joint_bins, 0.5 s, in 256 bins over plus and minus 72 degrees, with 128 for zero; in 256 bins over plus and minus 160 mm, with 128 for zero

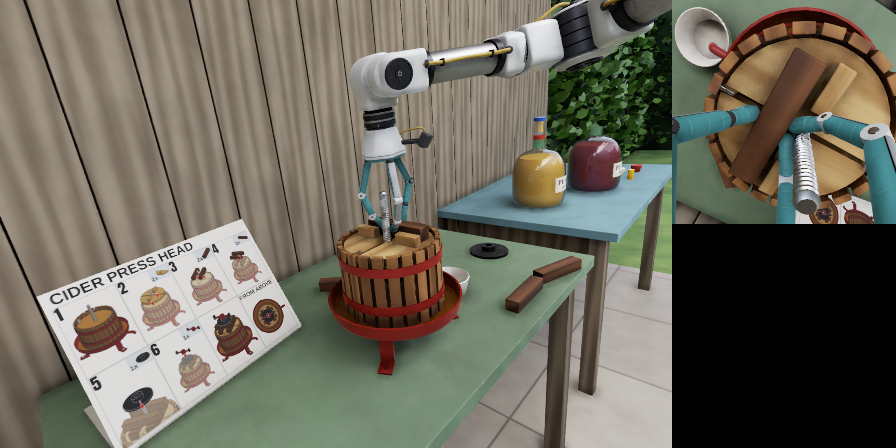R joints 67 54 -75 100 73 -90 -24, 579 -338 244, 0 -6 -100, 36 93 -6, 23, tips 0 -33 199, 8 7 197, -8 7 198. Torso joints 479. Base. Camera 313 338 493, 49 -82 -30, -87 -47 -14

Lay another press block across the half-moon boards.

128 128 128 128 128 128 128 50 128 131 128 128 127 129 128 125 129 128 128 128 128
